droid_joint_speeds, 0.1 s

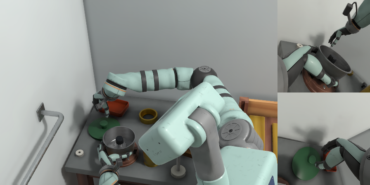R joints 78 71 -58 91 -150 86 -141, 655 -337 92, 1 0 -100, 93 -37 0, 39, tips 13 14 104, 18 66 105, 4 64 105. L joints 62 7 -57 77 2 -20 135, 532 -247 48, -8 -98 -17, -100 8 0, 81, tips 14 13 101, 19 -98 99, 4 -96 102. Torso joints 144. Base. Camera -81 553 1072, 42 -66 -62, -86 -50 -5

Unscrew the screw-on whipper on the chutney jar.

[0.56, 0.06, -0.19, 0.17, -0.21, 0.91, 0.26, 0.53, -0.001, -0.011, 0.000, 0.001, 0.010, 0.000, 0.000, 0.011, 0.000, 0.00, 0.00, 0.00, 0.00, 0.00, 0.00, 0.00, 0.00, 0.000, 0.000, 0.000, 0.000, 0.000, 0.000, 0.000, 0.000, 0.000, -0.001, 0.000, 0.000, 0.00]
